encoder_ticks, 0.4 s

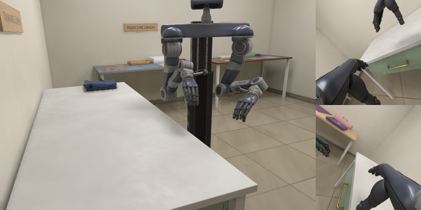R joints -10 -12 -16 139 -21 -75 17, 382 -122 951, 30 1 -95, 95 3 31, 96, tips 15 -12 123, 21 103 125, 4 106 125, -13 106 122, -28 104 102. L joints 55 -16 -36 117 45 -76 -65, 407 108 871, 30 -28 -91, -67 62 -41, 96, tips 15 12 123, 21 -106 124, 4 -106 125, -13 -107 122, -27 -101 104. Torso joints 585. Base. Camera 1574 -318 1301, -96 1 -28, 2 100 -3
1936,1909,1870,3629,1804,1196,2242,96,15,-12,123,21,103,125,4,106,125,-13,106,122,-28,104,102,2672,1864,1636,3382,2564,1187,1305,96,15,12,123,21,-106,124,4,-106,125,-13,-107,122,-27,-101,104,585,0,0,2048

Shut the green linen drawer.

1934,1914,1867,3631,1801,1189,2245,96,15,-12,123,21,105,124,4,106,125,-12,106,122,-28,104,102,2673,1868,1638,3388,2563,1179,1314,96,15,12,123,21,-106,124,4,-106,125,-13,-107,122,-28,-104,102,585,0,0,2048
